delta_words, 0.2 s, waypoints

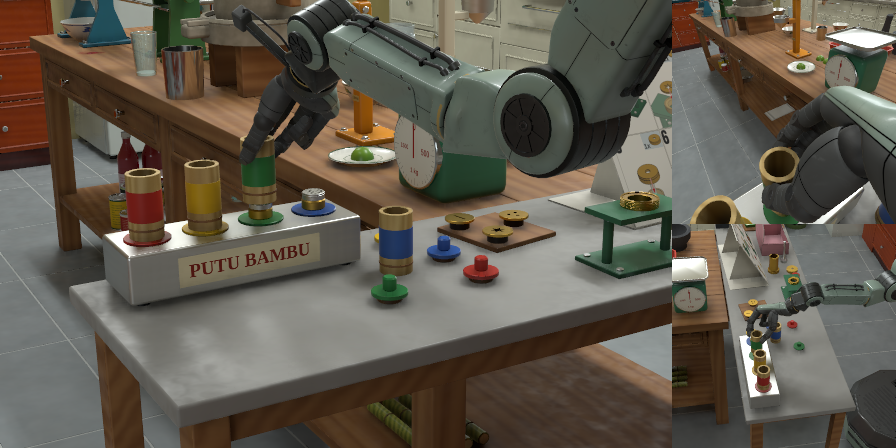R -108 349 1444, -55 80 23, 39 0 92, 36, tips 20 27 149, 31 81 150, 7 83 150, -14 52 68. Camera 520, -1 30 95, 100 2 0

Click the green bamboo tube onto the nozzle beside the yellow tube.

R down 9 close 15t505543484i497477492m500478492r500499500
